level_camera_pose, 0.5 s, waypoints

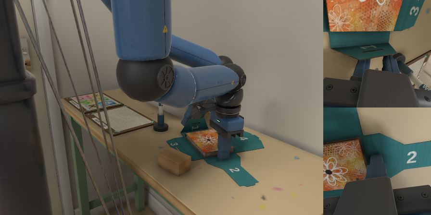R 177 396 698, 0 100 0, 35 0 -94, 0. L 95 383 884, -48 86 -16, -82 -50 -28, 26. Base. Camera 410, 0 34 94, 100 0 0
R544599425500600500535500406000 L524596471452586484418450472026 B500500500

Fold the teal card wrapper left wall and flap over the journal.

R544601424500600500535500406000 L525593468452586483419449471026
